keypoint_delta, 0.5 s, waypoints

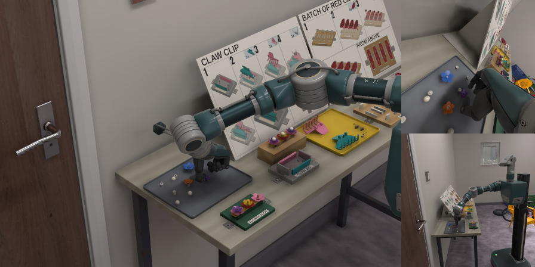R -1 1040 1439, 1 100 1, 56 -1 83, 12, tips 17 28 106, 17 66 108, 7 44 74, -10 40 66, -22 39 59. Camera 1056, -1 53 85, 100 2 0

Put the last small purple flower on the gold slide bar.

R502515498501500506495500498t500500500i500500500m500500500r500500500l500500499
